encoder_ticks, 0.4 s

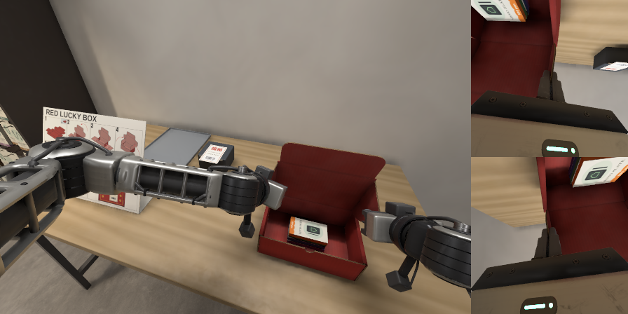R joints 70 60 -95 124 15 -60 80, 498 -207 157, 79 7 -61, -11 99 -3, 2. L joints 73 32 -93 114 19 -71 78, 515 38 177, 78 -20 -59, 28 96 6, 2. Torso joints 436. Base. Camera 124 23 544, 78 21 -59, 26 -97 0
2847,2733,968,3460,2221,1364,2963,2,2879,2407,988,3346,2259,1245,2931,2,436,0,0,2048

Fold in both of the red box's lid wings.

2711,2648,947,3450,1902,1193,3196,1,2823,2281,974,3305,2126,1024,3132,0,435,0,0,2048
